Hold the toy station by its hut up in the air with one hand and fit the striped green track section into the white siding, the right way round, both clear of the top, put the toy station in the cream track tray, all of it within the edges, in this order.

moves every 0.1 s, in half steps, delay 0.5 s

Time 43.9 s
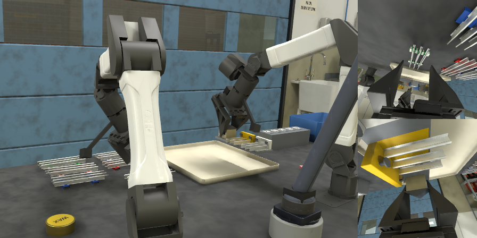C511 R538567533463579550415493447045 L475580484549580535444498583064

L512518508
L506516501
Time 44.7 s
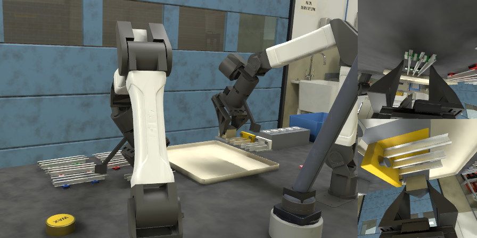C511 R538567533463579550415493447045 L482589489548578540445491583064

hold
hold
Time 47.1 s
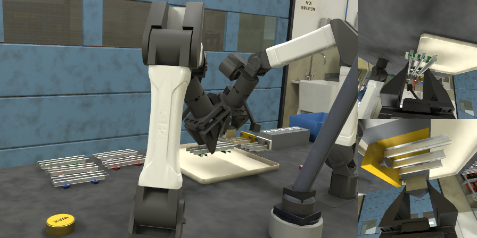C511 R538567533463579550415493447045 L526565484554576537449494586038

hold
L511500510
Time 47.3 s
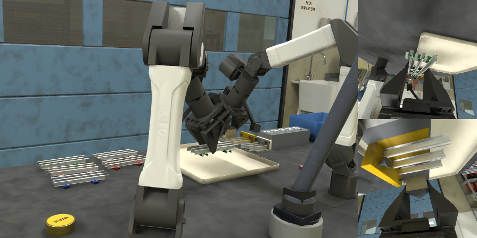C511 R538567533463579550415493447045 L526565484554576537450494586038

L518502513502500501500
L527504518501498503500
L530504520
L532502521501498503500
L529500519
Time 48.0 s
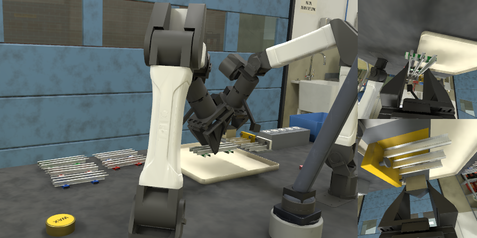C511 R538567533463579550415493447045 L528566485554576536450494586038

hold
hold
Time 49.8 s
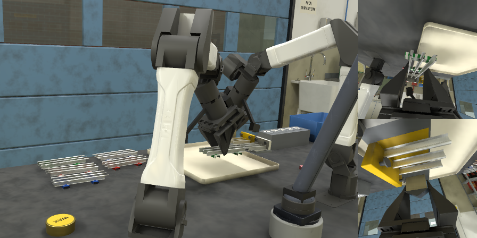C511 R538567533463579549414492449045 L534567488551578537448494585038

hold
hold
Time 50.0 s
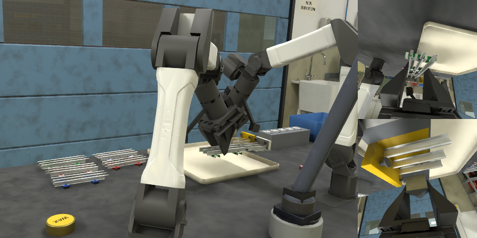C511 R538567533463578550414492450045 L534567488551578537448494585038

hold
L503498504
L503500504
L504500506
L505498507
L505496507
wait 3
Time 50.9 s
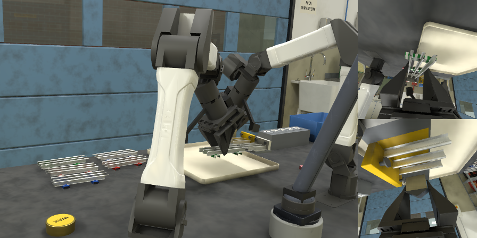C511 R538567533464579550414492450045 L535567488551578537448494585038

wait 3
L507496508
L509496509
hold
L506496510
hold
hold
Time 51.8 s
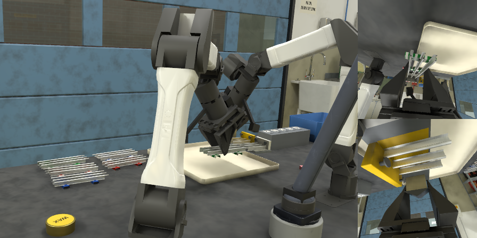C511 R538567533464579550414492450045 L535567488551578537448494585038

hold
hold
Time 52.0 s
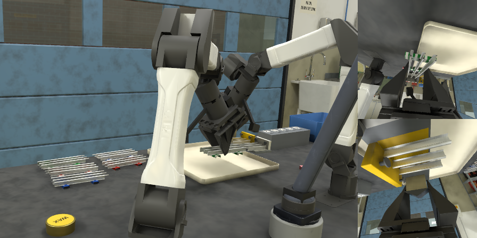C511 R538567533464579550414492450045 L535567488551578537448494585038

hold
R466478492497502519500 L531474522514508489500
R437466484495502533500 L555452537523516480500
R414452479490504546500 L583432549532524471500
R395440476485508560500 L605412558541528463500
R391434481483518565500 L605406562542520461500
R391432485482524567500 L604402566543518459500
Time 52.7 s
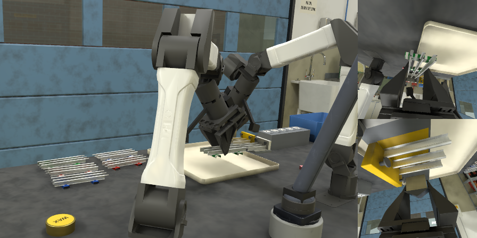C511 R538567533463578550414492450045 L535567489551578537448494585038

R382430467483506565500 L621398557547532456500
R374430452483490565500 L637396549549546455500
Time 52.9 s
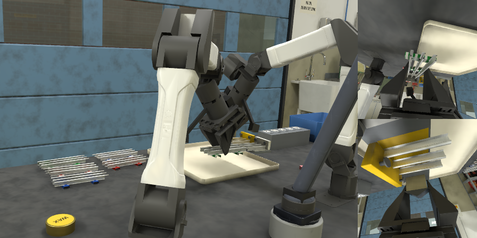C511 R537566532462578550414490450045 L536567489552577537450493586038

R382430467483506565500 L624398556547532456500
R392430488482526567500 L608400566544516457500
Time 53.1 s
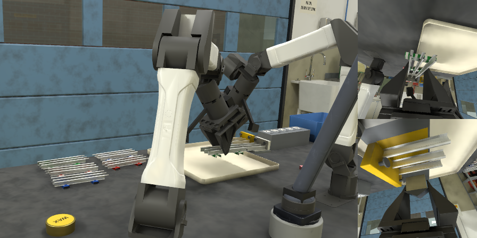C511 R537566532462578550414489450045 L536567490552577537450492586038

R384430473482510567500 L622398559547530456500
R374428452480490566500 L639396548550546454500
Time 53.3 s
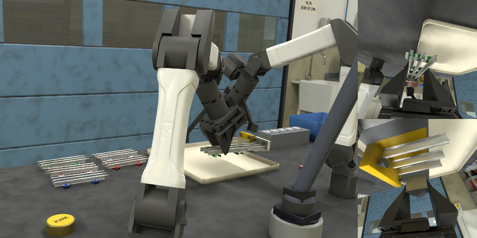C511 R537566533463578551413489452045 L536566490552577537449492586038

R382430467480506566500 L624398556547532456500
R391430485481524569500 L607402563542516456500
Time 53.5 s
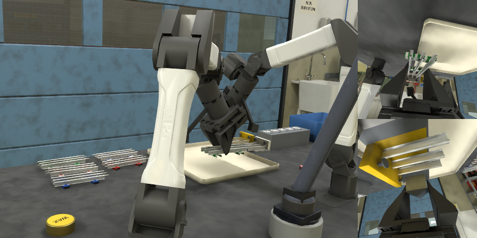C511 R536566531461578549415489449045 L537566490553577536451492587038

R383430470482508567500 L621400554547530456500
R373428454480492566500 L636398546550544454500
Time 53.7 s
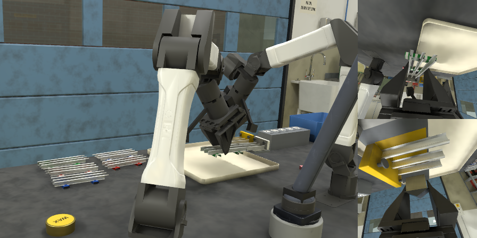C511 R536566532462577551413490451045 L537566490552577537450492586038

R383430470479506568500 L622400555547532456500
R392428488480524571500 L604402564543516459500
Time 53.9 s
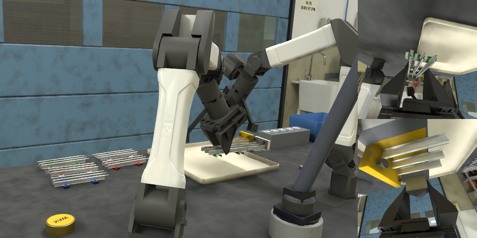C511 R536566532461578550414490449045 L537566490553577537451492587038

R384426473481510569500 L619398558547528456500
R373426454480492566500 L637396549550544454500
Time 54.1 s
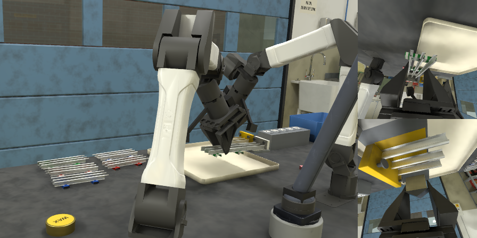C511 R536566532462577551413490452045 L537566490552577537450492586038

R379426464480502566500 L625396554549536455500
R391430481482516567500 L606402560543522459500
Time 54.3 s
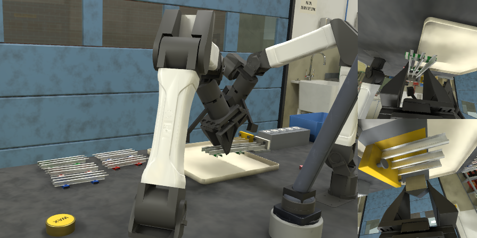C511 R536566531461578550414490449045 L537566490553577537451493587038

R410444484485514555500 L585422550534518468500
R436462485492504538500 L559446534525514477500
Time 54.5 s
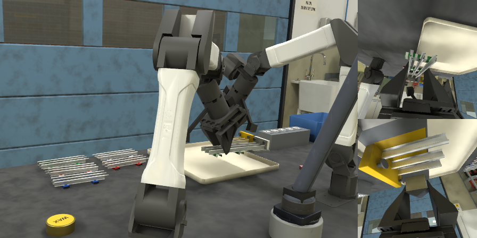C511 R536566532462578551413489452045 L537566490552577537450492586038

R474482494498498513500 L519476512509504491500
R508502502504494493500 L484502492496496504500
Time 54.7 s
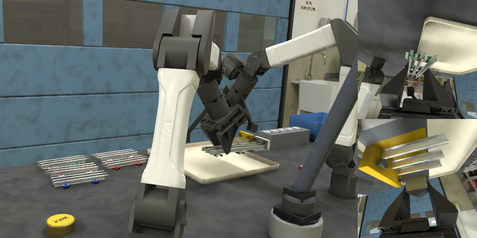C511 R536566531462578550414490450045 L537566490553576537451493587038

L487502495
R494496499501498503500 L499496502500498500500
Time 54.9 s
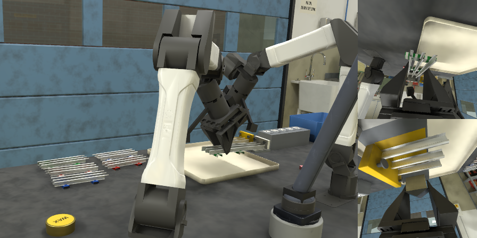C511 R536566532462578550413490451045 L537566490552577537450493586038

R490496497500498504500 L503494504
L497494505503498499500
hold
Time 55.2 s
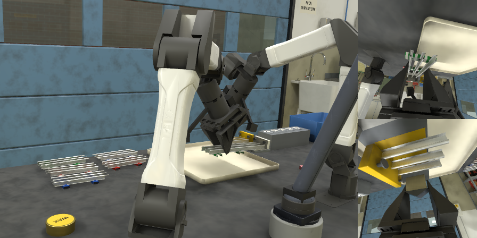C511 R537566532463578551414492450045 L536566490552577536450493586038

hold
L500496504502498501527
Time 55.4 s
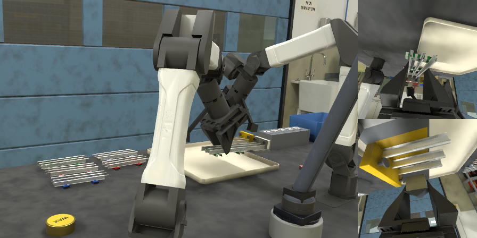C511 R537566532463578550414492450045 L537566489552578536450494586038

L500496504
hold
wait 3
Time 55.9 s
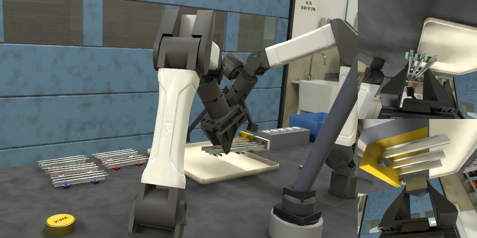C511 R537566532463578550414492450045 L536566489552578536450494586040

L492482498
L480466490
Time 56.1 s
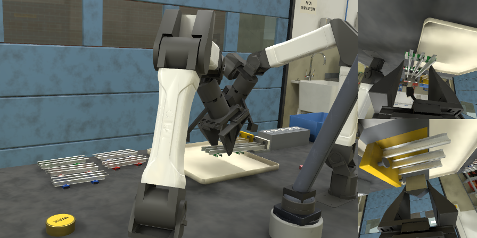C511 R537566532463578550414492450045 L536566489551578536449494586065

L467454477
R494496504 L454448463
R488498523501498503500 L437456443
R482498549504496502500 L425470426
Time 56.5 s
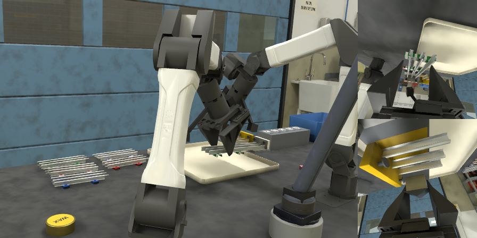C511 R537566532463578550414492450045 L536566490551578536449494586065

R476498584505496498500 L431486432498502499500
R473500598507496499500 L450494448
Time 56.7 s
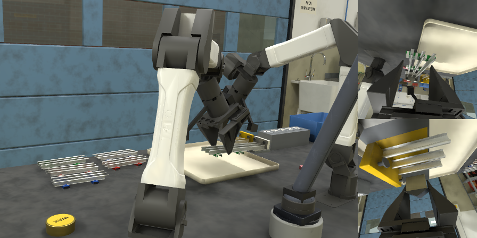C511 R537566532463578550414492450045 L534564488551578536449494586065

R476518584506496501500 L475498469
R485538553 L490498484
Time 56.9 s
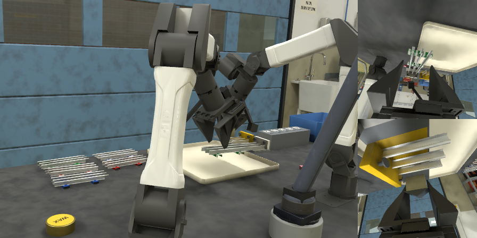C511 R537566532463578550414492450045 L530559486551578537448493585065

R491548527
R494546512
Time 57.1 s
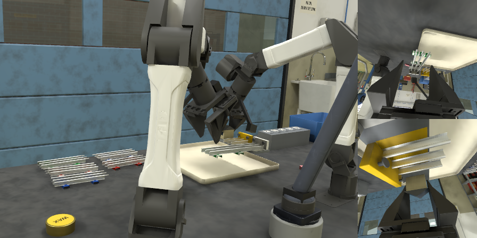C511 R536568536464579550414493449045 L523556479551577538448492585065

R495536506
R496528504
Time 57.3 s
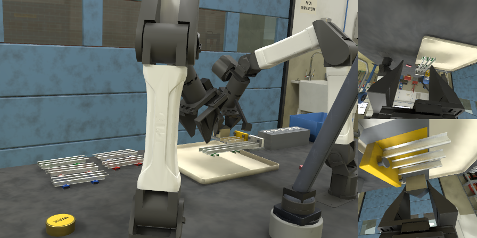C511 R534569545465579550415496447045 L517555474551577537449493586065

R494518504
R494510504
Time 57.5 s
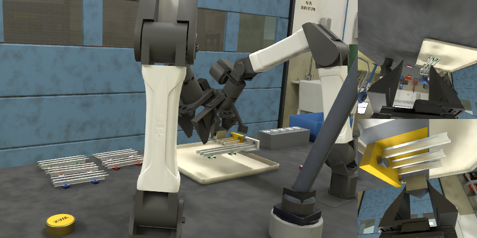C511 R533573551465579551416497446045 L516555472551578537449493586065

R496502504503500504500
hold
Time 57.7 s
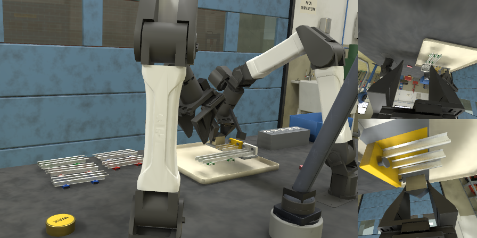C511 R533579552465579551416497446045 L516555472551578537449493586065

hold
hold
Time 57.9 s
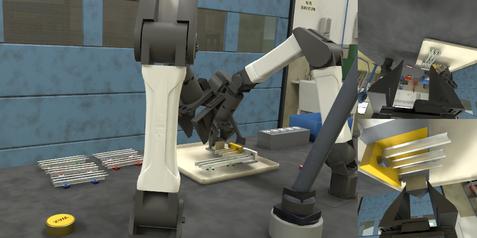C511 R533582552465579551416497447045 L516555472551578537449493586065

R493492505503500504524
hold
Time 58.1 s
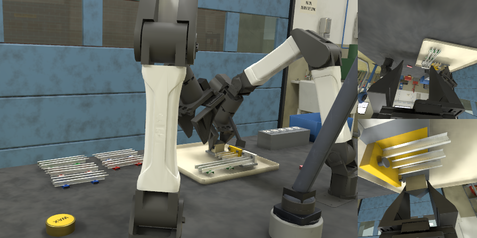C511 R533584552465579551415497447045 L516555472551578537449493586065

hold
hold
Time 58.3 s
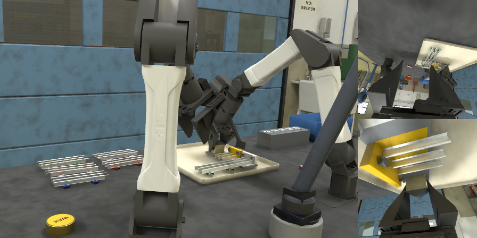C511 R533585552465578551416497446045 L516555472551578537449493586065

R496492503
R502480496
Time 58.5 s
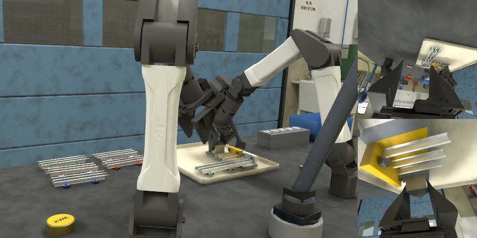C511 R533585552465579551416497447045 L516555472551578537449493586065

R509466487
R522450473
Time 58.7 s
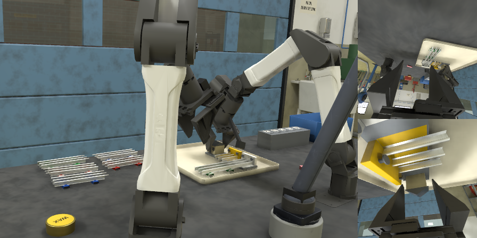C511 R533585552465578551416497447069 L516555472551578537449493586065

R533442461500500500500
R547440447
R554440442
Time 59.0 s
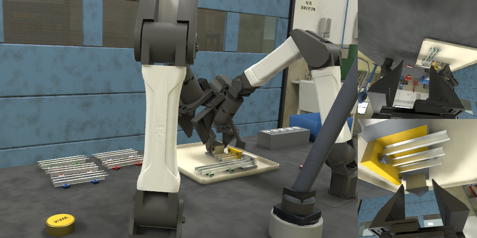C511 R533584552465578551416497446069 L516555472551578537449493586065

R551450447
R539462459
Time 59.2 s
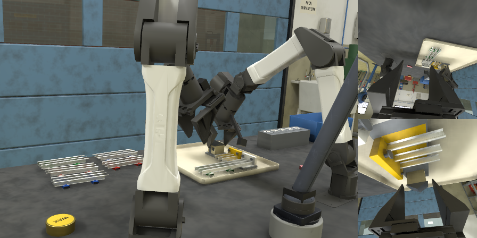C511 R534580550464577552416496446069 L516555472551578537449493586065

R524480474
hold
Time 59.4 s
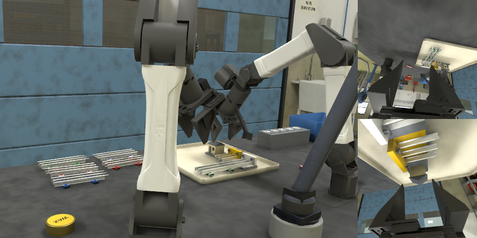C511 R537574546464577552416496446069 L516555472551578537449493586065

hold
hold
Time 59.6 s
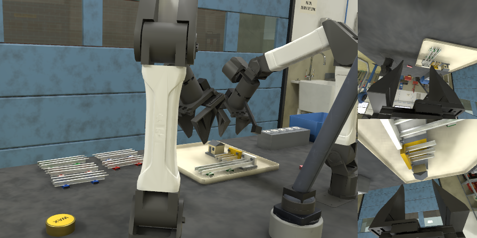C511 R542568541464577552416496446069 L516555472551578537449493586065

hold
hold
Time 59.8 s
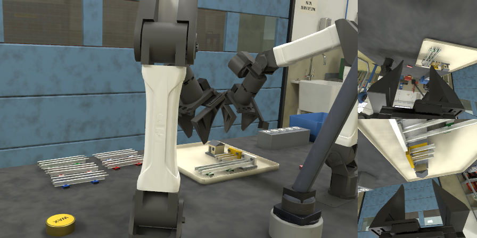C511 R546564537464577552416496446069 L516555472551578537449493586065

hold
hold
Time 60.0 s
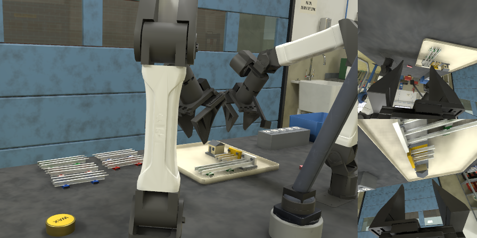C511 R546564537464578552416496446069 L516555472551578537449493586065

hold
hold
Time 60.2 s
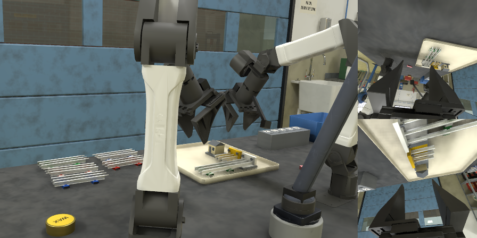C511 R546564537464578552416496446069 L516555472551578537449493586065

hold
hold
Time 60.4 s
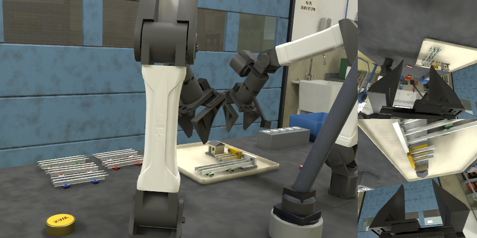C511 R546564537464578552416496446069 L516555472551578537449493586065

hold
hold
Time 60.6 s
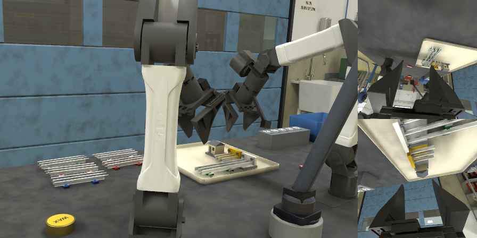C511 R546564537464578552416496446069 L516555472551578537449493586065

done
